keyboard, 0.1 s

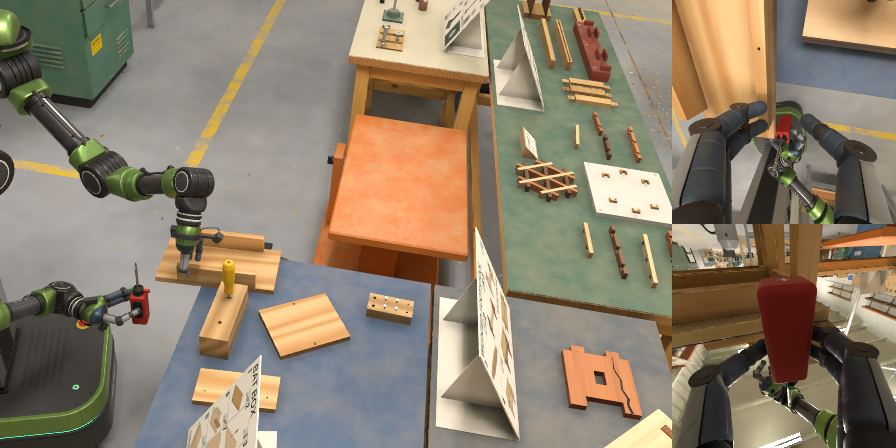R -417 1415 1293, 98 -14 12, -12 5 99, 35, tips 0 -23 142, 12 29 148, -12 29 147. L -259 1219 1267, -1 99 13, -12 13 -98, 36, tips 0 27 145, 12 -27 146, -12 -25 147. Base. Camera 2108, 6 64 77, 100 -9 0

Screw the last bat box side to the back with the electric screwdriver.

R> d3 r7 w5 x15 L> d6 f3 w5 q1
